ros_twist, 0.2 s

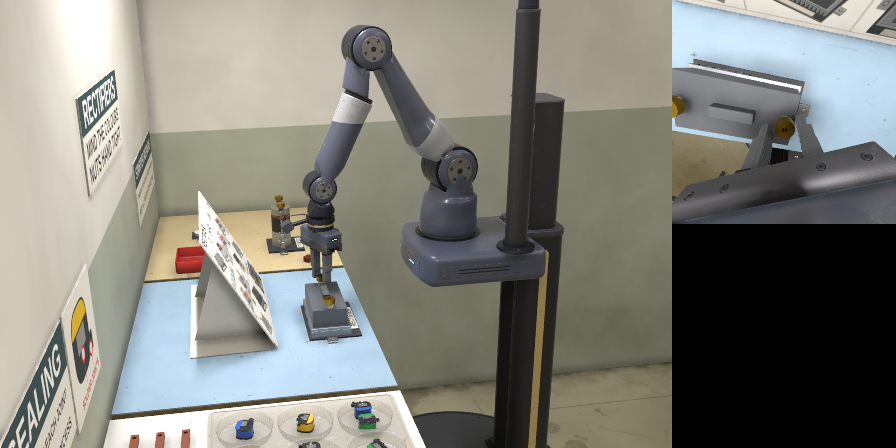R 394 52 93, 1 1 -100, 47 -88 0, 33. Base. Camera 605 1718 771, -14 -94 -31, -99 16 -2

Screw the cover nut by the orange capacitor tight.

twist: {linear: {x: -0.002, y: 0.002, z: -0.001}, angular: {x: -0.01, y: -0.01, z: 1.99}}
gripper: {position: 0.033}
cmd_vel: {linear: {x: 0.000, y: 0.000}, angular: {z: 0.00}}
